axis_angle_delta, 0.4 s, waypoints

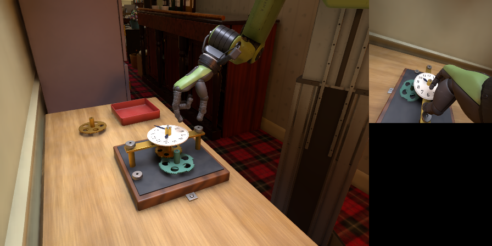R 393 -261 147, 16 19 -97, 77 -64 0, 23, tips 15 20 124, 15 73 125, 6 43 74, -10 40 66. Base. Camera 869 114 430, -69 -57 -44, -64 77 1

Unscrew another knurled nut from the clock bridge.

position: -3.3 0.6 -3.2; rotation: 0.59 -0.46 0.66 3.4; gripper: 2.3; thumb: 0.0 0.0 0.0; index: 0.0 -0.1 0.0; middle: 0.0 0.0 0.0; ring: 0.0 0.0 0.0
base: 0.0 0.0 0.0
